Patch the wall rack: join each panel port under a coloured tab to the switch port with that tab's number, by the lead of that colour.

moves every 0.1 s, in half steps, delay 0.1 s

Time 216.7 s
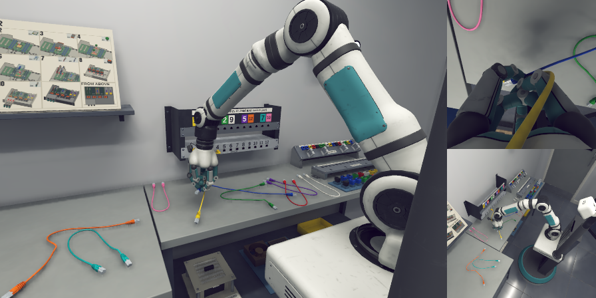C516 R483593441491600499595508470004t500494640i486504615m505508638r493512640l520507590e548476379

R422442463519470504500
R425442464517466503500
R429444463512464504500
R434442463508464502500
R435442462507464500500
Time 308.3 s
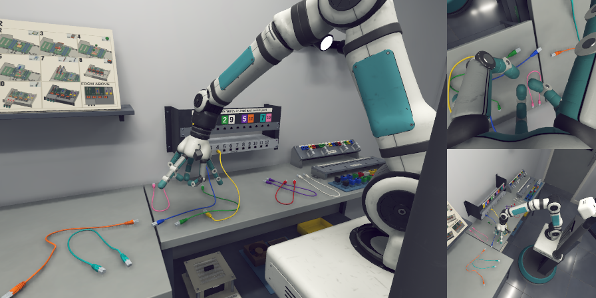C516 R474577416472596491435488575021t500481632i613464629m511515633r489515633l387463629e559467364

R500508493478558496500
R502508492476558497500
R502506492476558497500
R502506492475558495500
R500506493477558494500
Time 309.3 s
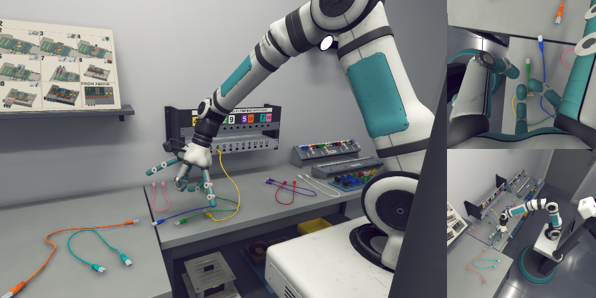C516 R473582412467592481537532588021t500481632i613464629m511515633r489515633l387463629e557468367

R500506493475556488500
R500506493473556489500
R502506492473556492500
R503508493473556492500
R502508492472556487500
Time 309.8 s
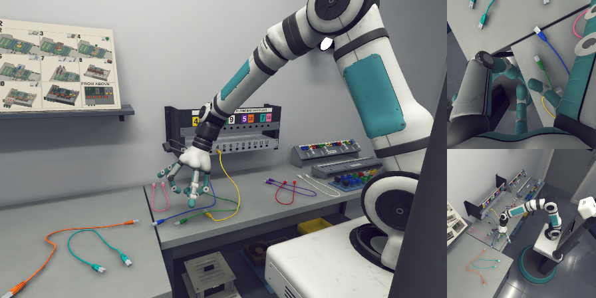C516 R472584410465591477574542553021t500481632i613464629m511515633r489515633l387463629e556469368

R500508493473556485500
R500506493471554486500
R502506492471554489500
R502506492472556487500
R502506492474556484500
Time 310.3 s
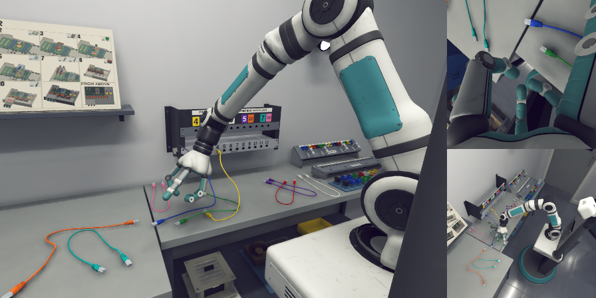C516 R472587408462588471593537492021t500481632i613464629m511515633r489515633l387463629e554470370

R500508493473554482500
R500508493472552483500
R500508493468552485500
R500506493469548490500
R502502496481530496500
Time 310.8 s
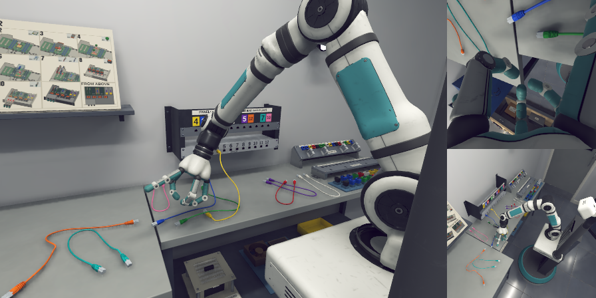C516 R471589406461586467579513441021t500481632i613464629m511515633r489515633l387463629e553471372

R503500498494512499500
R503498498500502500500
hold
Rl496499496
Ri491503507l505502504
Ri487504510l517506514
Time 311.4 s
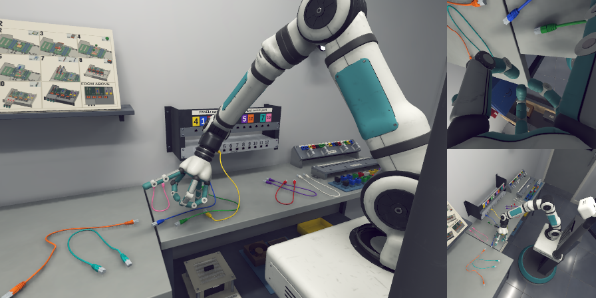C516 R471590406458584466574509433021t500481632i612464629m511515633r489515633l386463628e553471372

Ri487504510
Ri489503507l518506512
Rl519506511
Rl519506509
Rl520506508
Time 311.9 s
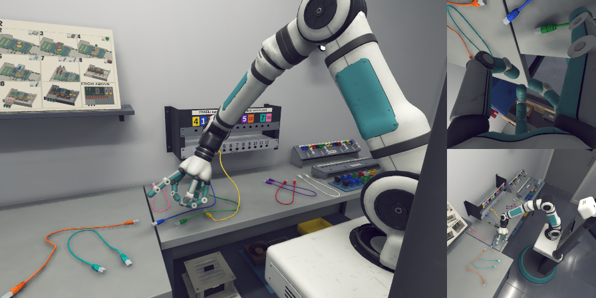C516 R471590406459584466574509433021t500481632i596469641m511515633r489515633l411471646e553471372

Rl520507507
Rl521507505
Rl521507504
Rl521507502
Rl521507500
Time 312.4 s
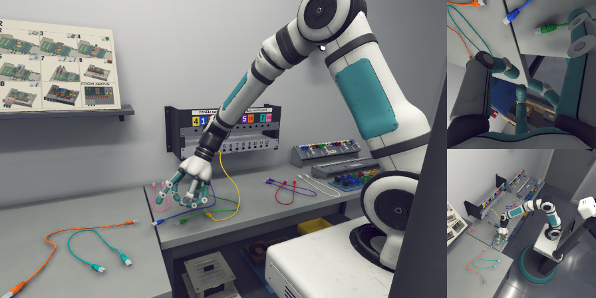C516 R471590406459584466574509433021t500481632i595469641m511515633r489515633l441481656e553471372

Ri494502503l521507499
Ri489504505l521507497
Ri480507508l521506496
Ri480507507l520506494
Ri480507506l520506493
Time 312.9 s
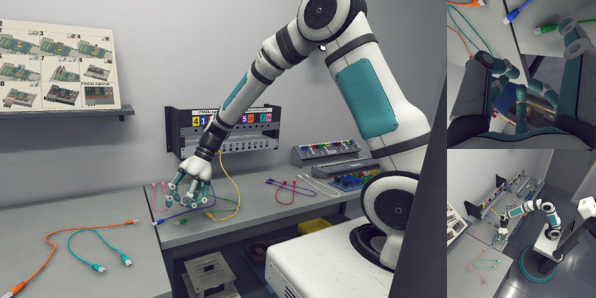C516 R471590406459584466574509433021t500482633i582474648m511515633r489515633l472491653e553471372

Rt500499500i480507504l519506492
Ri479507502l518506490
Ri479506501l517506489
Ri479506499l516506488
Ri480506498l515505487
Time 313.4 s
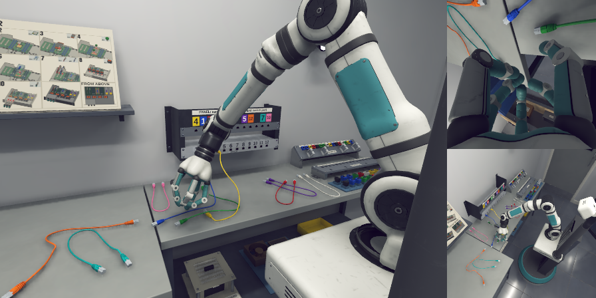C516 R471590406459584466574509433021t500481632i551483653m511515633r489515633l500500640e553471372

Ri480507496l514505486
Ri481507495l512504487
Ri481506494l509503488
R503500501i482506492l505502490
R503516501i482506491l503501492
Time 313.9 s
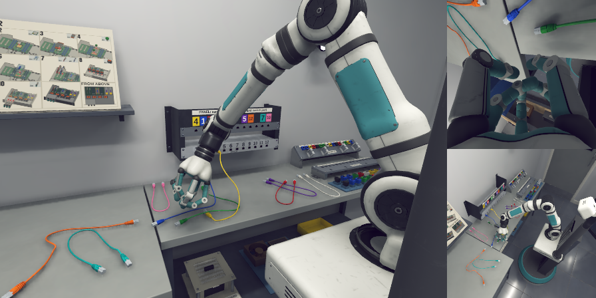C516 R471590406459584466574509433022t500481632i522493646m511516633r489515633l518505621e553471372

R502534499i483505490l502501493
R502544499i484505489l502501493
R502542499i485505488l501501493
R504526499i486505487l501500493
Ri487504486l500500494
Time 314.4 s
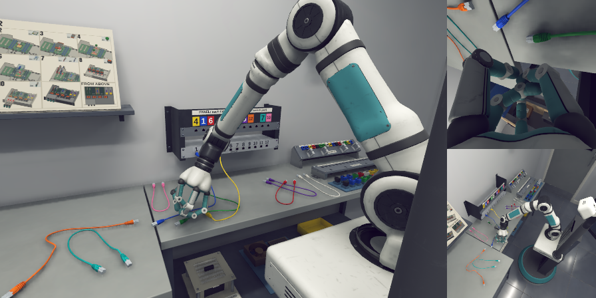C516 R471599406459584465574509433022t500481632i498501631m511516633r489515633l521507610e549475376

Ri488504485l500500494
Ri489504485l500500494
Ri489504485l499499494
Ri491503486l498499495
Ri493503487l498499496
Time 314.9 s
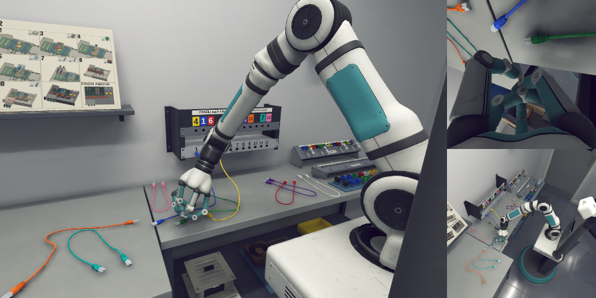C516 R471600406459584466574509433022t500481633i488503620m511516633r489515633l522508597e549475377

hold
Ri495502490
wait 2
R505506514510502490500
R507514529521506481500
R507516536524508479500
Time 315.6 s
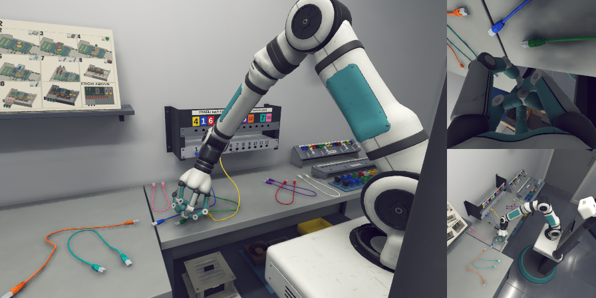C516 R472601408462588470573509433022t500481633i486504615m511516633r489515633l521508590e548475376

R506516537524508479500
R505520533523506480500
R501522526520504484500
R497524514514504488500
R498524504
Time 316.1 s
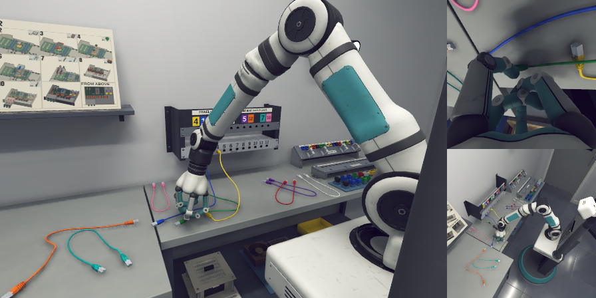C516 R472606417476596489571510431022t500481633i486504615m511516633r489515633l521508590e545476375

R497520499
R499514498
R501510497
R501510497
R502510499
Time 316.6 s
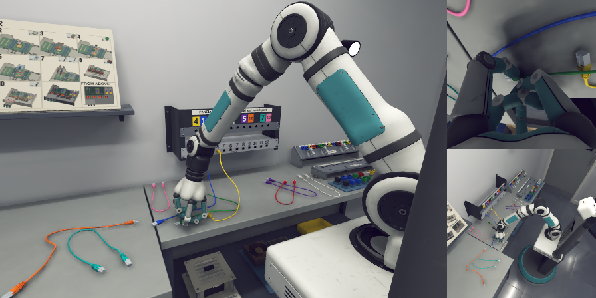C516 R471612418478597492571510430022t500481633i486504615m511516633r489515633l521508590e541479377

R503508501
hold
hold
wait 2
Rt500513505m495493501r505493501
Rt500518498
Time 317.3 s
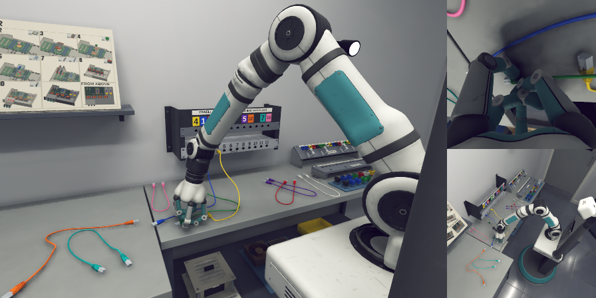C516 R471614418478597492571510430022t500481633i486504615m510515632r489515633l521508590e541480377

Rt500522489m495493501r505493501
Rt500525481m495493500r506492498
Rt500525481m495492499r504490498
Rr503488497
Rt500525480m495490496
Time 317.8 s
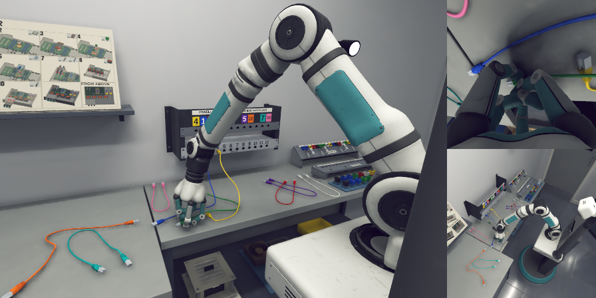C516 R471613418478597492571510430009t500493638i486504615m507511636r493515638l521508590e541480377

Rt500525480m495489495r502487495
hold
R504508495t500525480r502486494
Rt500525477
Rt500524479
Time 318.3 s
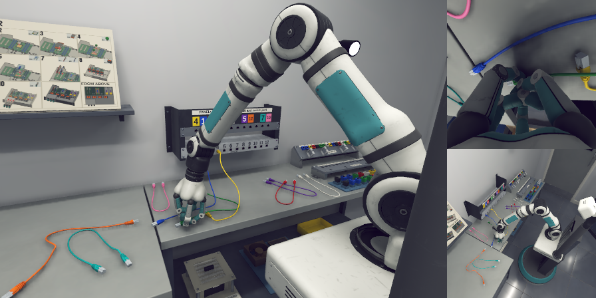C516 R471612418478597492571510430007t500497639i486504615m507512639r493516640l521508590e541479377

Rt500524479
Rt500524478m496487492
Rt500519484m496486492
R504512492502498499500t500515488m497490495r503490495
R505510489
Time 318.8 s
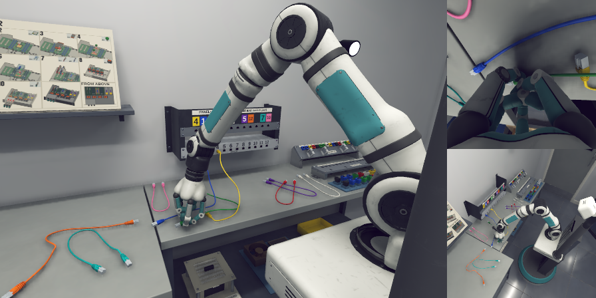C516 R471612418478597492571510430007t500498640i486504615m506513640r492517641l521508590e541479377

R508504490
R509496492t500516487m497489494
R509490496
R507484500
R508478502
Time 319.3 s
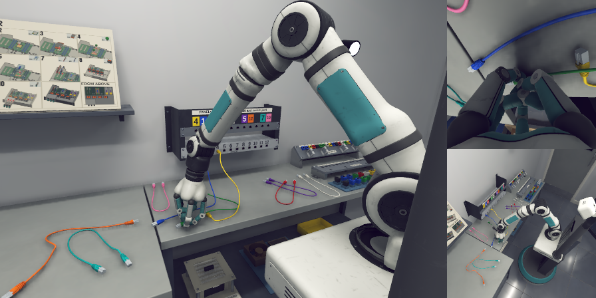C516 R472611417479597492571510431007t500499640i486504615m506514641r492517642l521508590e542478376

R508480502
R506488501
hold
hold
R503498498
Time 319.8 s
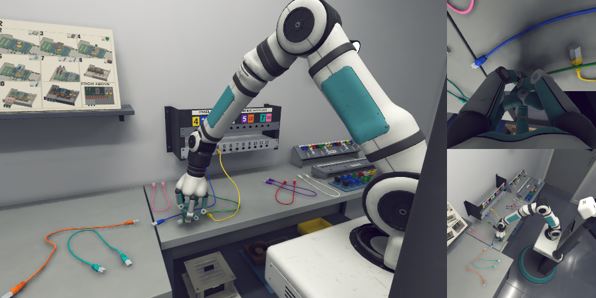C516 R473608418479597492571510431007t500499640i486504615m506514641r492517642l521508590e544477375

R503498498500498500500
R503498498499486498500
R502498496498474497500
R502500496498468494500
R502500496498466494500
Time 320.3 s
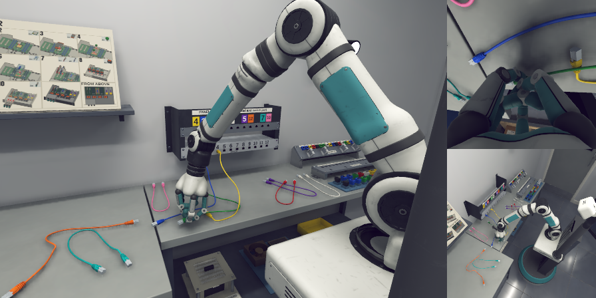C516 R473608417481598490578509438008t500499640i486504615m506514641r492517642l521508590e543477376

R502500496498466494500
R504500495498466494500
R504502495498466494500
R504502495499466496500
R502506496499470496500
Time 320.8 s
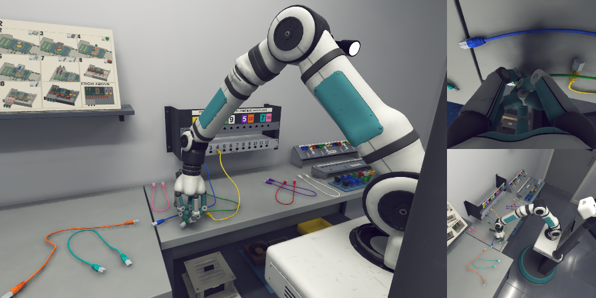C516 R474609416491598484594503465007t500499640i486504615m506514641r492517642l521508590e540480378

R502512496499478496500
R503514498501488497500
R502512499
R503508498
hold
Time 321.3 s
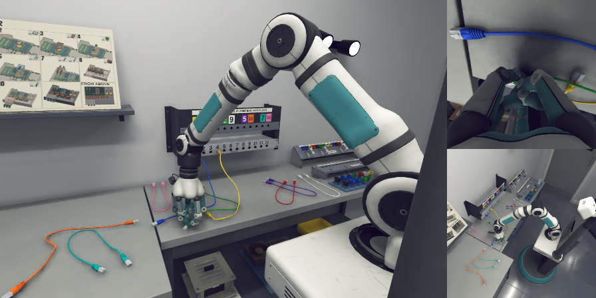C516 R474612416497598483598500481008t500499640i486504615m506514641r492517642l521508590e537483379

hold
Rt500490502m504505499r498503500
Rt500489504m508506503r497499503
Rt500489503m511507505r499494501
Rt500489502m508501504r500492500
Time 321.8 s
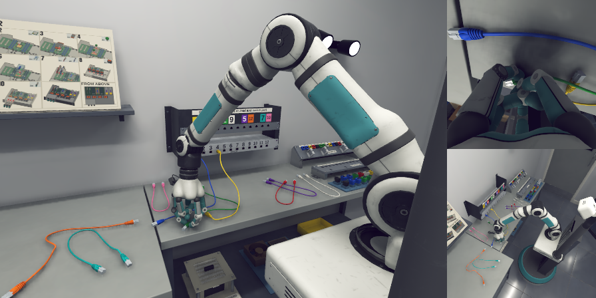C516 R474612415497598483598500481014t500493641i486504615m509516640r491517642l521508590e537483379

R502502499t500489502m505497503r500492500
Rt500489502m502494501r500500502
Rt500489501m500492500r500504502
hold
Rt500499498m498507504r501508501
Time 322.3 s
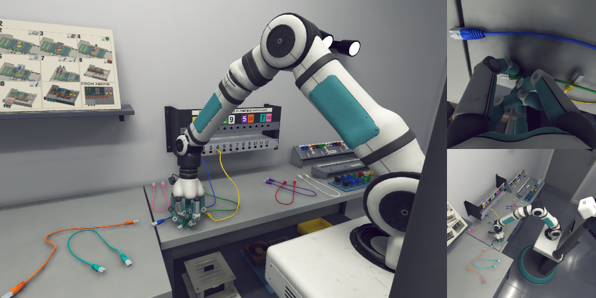C516 R474612415497598483598500481017t500480642i486504615m510511641r490511644l521508590e537483379

Rt500502498m497514505r502511502
Rt500504497m500518506r502514503
Rm500517505r501513503
Rt500501501m504515506r499510504
Rm508511505r498503503
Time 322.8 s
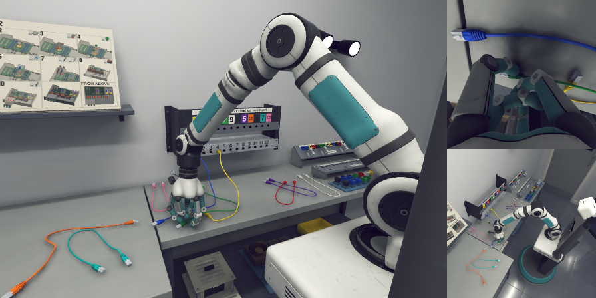C516 R473611416497598483598500481025t500481639i486504615m505519643r492522645l521508590e537483379

hold
hold
R506508498
R506508498500498500500
R506510498
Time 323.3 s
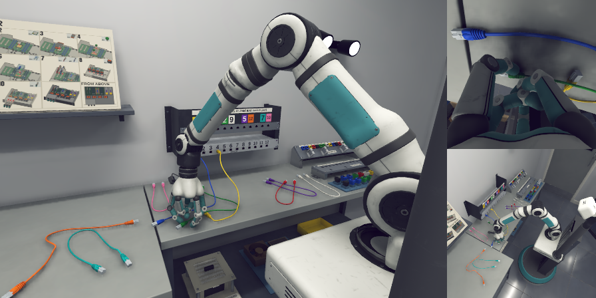C516 R474611416497598483598500482027t500481641i486504615m507521643r492522646l521508590e537483379

R505508497
R506498498t500497504m503494500r499494498
R508484497m506490500r498489497
R511468495499506503500t500496504m504488500r498488496
R518458490499512503500t500498502m501493501r500496500
R528456484498520501500t500500501m498499502r501501502
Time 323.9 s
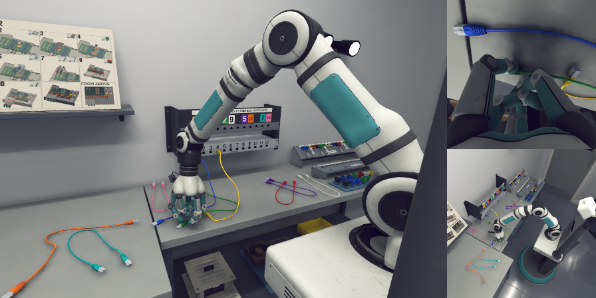C516 R475608415497598483598500481022t500477645i486504615m512513644r490513643l521508590e539481378

R523470487497516499500t500501500m498502502r502501502
Rt500502499r501501502
hold
R502498499t500501499m499501501
R507490496500506500500
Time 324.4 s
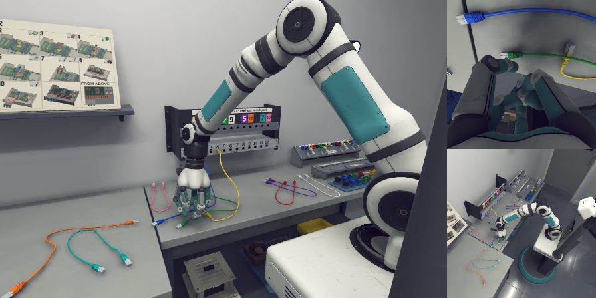C516 R478603413495598482596500471020t500478645i486504615m510513646r491513646l521508590e543477375

R513478494499512503500
R524466489499520503500
R535460481497528502500
R528468484497522499500
R513486491497510499500
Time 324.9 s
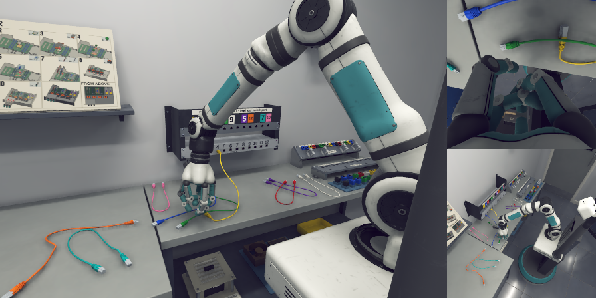C516 R482597411491598482591501458020t500479645i486504615m510514647r491513646l521508590e550472370

R503498498
R502500499500500500500
hold
Rt500504498i501500502m497496495r503496496l496498514
Rt500513488i548485536m497495489r504494488l456485556
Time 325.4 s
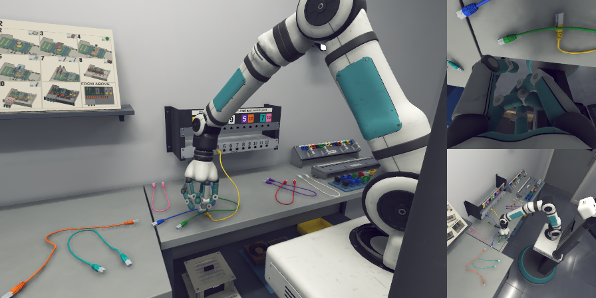C516 R484595410491598481589500454020t500479645i486504615m510514647r491513646l521508590e551471369

R503498501t500508489i609465527m499498488r501497487l392464555
Rt500500492i613464508m502503490r496505494l372458527
Rt500494496m503505494r496505494
Ri536488482
Rt500496499i513496490l483494488
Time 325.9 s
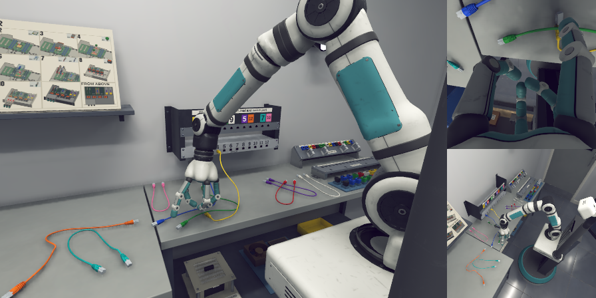C516 R484595410491598481589500454014t500485634i595469643m509512633r490513634l406469642e551471369

Ri509497492l492497494
Ri507498494m501501500l496499497
hold
hold
hold
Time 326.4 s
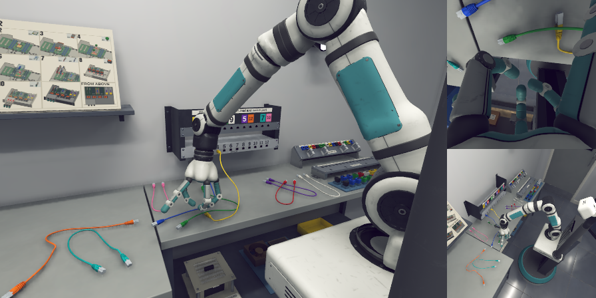C516 R484595410491598481589500454022t500481633i613463629m511515633r488515632l387464629e551471369

Ri503499497l499500499
Ri493502506l510503508
Ri490503508l518505513
Rl518505513
Ri491503506l519506511
Ri491503505l519507509
Ri492503505l520507508
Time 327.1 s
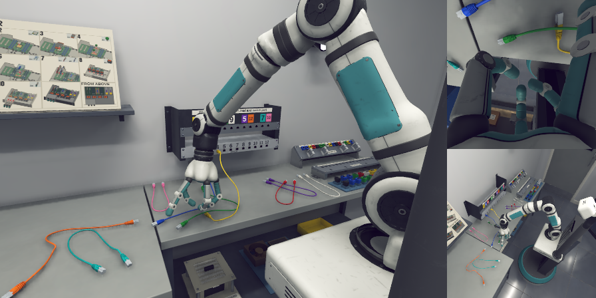C516 R484595410491598481589500454022t500481633i603466637m511516633r488515632l406469643e551471369

Rl520507506
Rl521506505
Rl521507503
Rl521507502
Rl521507500
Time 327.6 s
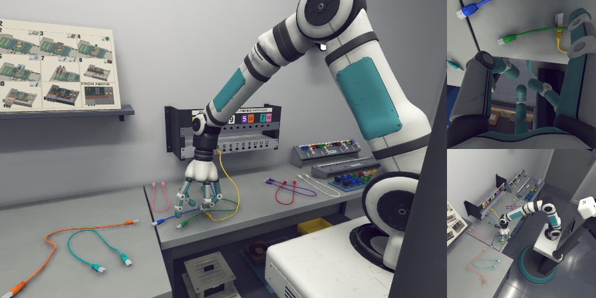C516 R484595410491598481589500454022t500481633i595469642m511516633r488515632l436479653e551471369

Ri494502503l520507499
Ri490503504l520506497
Ri480506508l520506496
Ri480506507l519506494
Ri480506506l519506493
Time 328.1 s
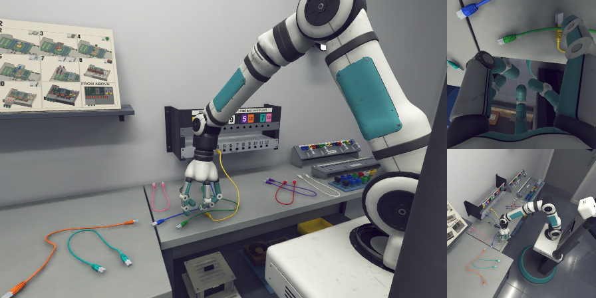C516 R484595410491598481589500454022t500481633i589471645m511516633r488515632l464488651e551471369

Ri480507504l518506492
Ri479507502l517506491
Ri479507501l517505489
Ri480507499l516505488
Ri480506498l515505487
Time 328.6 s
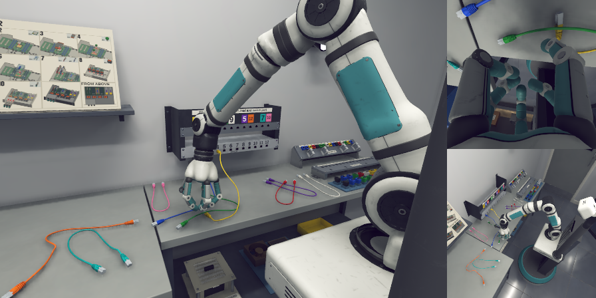C516 R484595410491598481589500454022t500481633i554482652m511516633r488515632l493498639e551471369

Ri480506496l514505486
Ri481506495l512504486
Ri481506494l511504485
Ri482506492l510504484
Ri483506491l508503486
